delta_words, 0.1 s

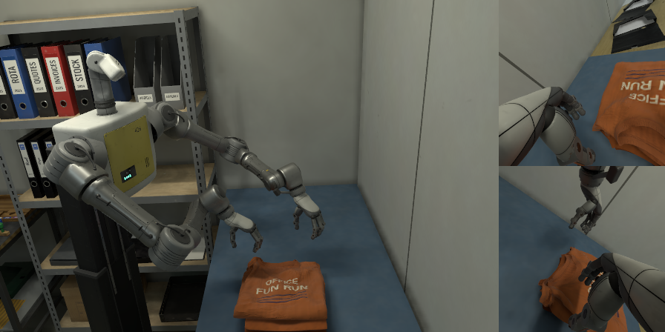R -79 886 1306, -5 100 1, 99 6 -16, 64, tips 12 11 134, 25 91 135, 6 91 135, -11 91 132. L 157 880 1367, -12 99 3, -77 -11 63, 64, tips 12 -10 134, 25 -91 136, 7 -91 135, -11 -91 131. Base. Camera 1077, -3 40 92, 100 7 0

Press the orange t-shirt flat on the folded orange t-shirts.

R left 14 up 22 near 43 ccw 1 tipleft 1 open 1t500500500i500500500m500500500r500500500 L left 10 up 26 near 4 tipaway 4 ccw 1 tipleft 2 close 1t500500500i500500500m500500500r500500500 B500500500
